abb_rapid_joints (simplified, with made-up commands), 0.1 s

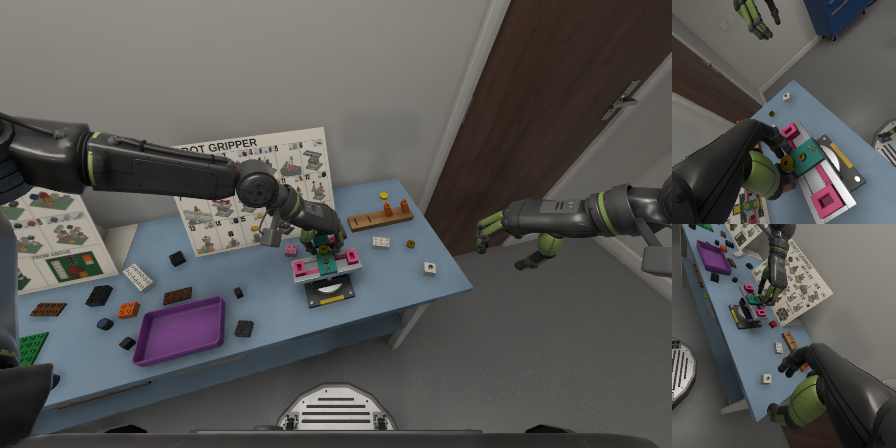R joints 87 95 -78 129 107 -61 -18, 343 -302 1041, 1 0 -100, 64 77 0, 48, tips 15 16 124, 24 78 125, 7 78 126, -10 40 66, -21 39 59. L joints 109 33 -123 110 109 -28 -17, 419 28 951, 0 0 -100, -19 98 0, 29, tips 15 -25 125, 24 -69 125, 7 -68 125, -10 -40 64, -21 -39 59. Torso joints 436. Base. Head 0 49. Camera 100 -1 1403, 66 0 -75, 0 -100 0
T_ROB_R: MoveAbsJ [86.8,94.9,-77.6,128.6,106.6,-61.2,-18.5], v10, fine, tool0;
T_ROB_R: g_MoveTo 47.6;
T_ROB_R: Set_thumb [14.9,15.6,124.2];
T_ROB_R: Set_index [23.9,78.1,125.3];
T_ROB_R: Set_middle [6.6,78.5,125.5];
T_ROB_R: Set_ring [-9.8,40.5,66.0];
T_ROB_R: Set_little [-21.3,38.5,59.2];
T_ROB_L: MoveAbsJ [108.7,32.8,-122.8,109.5,109.4,-28.0,-17.2], v10, fine, tool0;
T_ROB_L: g_MoveTo 28.7;
T_ROB_L: Set_thumb [15.4,-25.1,124.6];
T_ROB_L: Set_index [24.0,-69.2,125.5];
T_ROB_L: Set_middle [6.6,-68.4,124.8];
T_ROB_L: Set_ring [-10.2,-40.0,64.1];
T_ROB_L: Set_little [-21.2,-38.8,58.8];
Set_torso [436.2];
Set_base [0.0,0.0,0.0];
Set_head [0.0,48.8];

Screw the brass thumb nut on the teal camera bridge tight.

T_ROB_R: MoveAbsJ [86.8,94.8,-77.6,128.7,106.5,-61.2,-18.4], v10, fine, tool0;
T_ROB_R: Set_thumb [14.9,15.8,124.2];
T_ROB_R: Set_index [24.0,77.9,125.2];
T_ROB_R: Set_middle [6.6,78.3,125.5];
T_ROB_R: Set_ring [-9.8,40.5,66.2];
T_ROB_R: Set_little [-20.6,38.7,58.8];
T_ROB_L: MoveAbsJ [115.8,29.1,-132.0,113.4,96.9,-19.0,6.4], v400, fine, tool0;
T_ROB_L: Set_thumb [15.7,-24.5,124.6];
T_ROB_L: Set_index [24.0,-69.8,125.5];
T_ROB_L: Set_middle [6.6,-68.5,124.8];
T_ROB_L: Set_ring [-10.2,-40.0,65.9];
T_ROB_L: Set_little [-21.2,-38.9,59.6];
Set_base [-0.1,0.1,0.0];
Set_head [-0.1,48.7];
